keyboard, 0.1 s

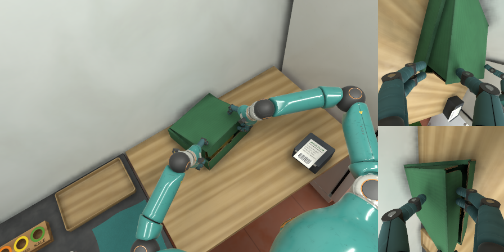R 48 1055 707, -40 82 41, 57 57 -59, 58, tips 0 -38 146, 12 37 147, -12 37 147. L -96 1059 561, 27 79 55, 36 -62 70, 58, tips 0 38 146, 12 -37 147, -12 -37 146. Base. Camera 1189, -12 83 54, 99 15 0

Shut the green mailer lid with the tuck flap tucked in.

R> f1 x3 L> f1 x1
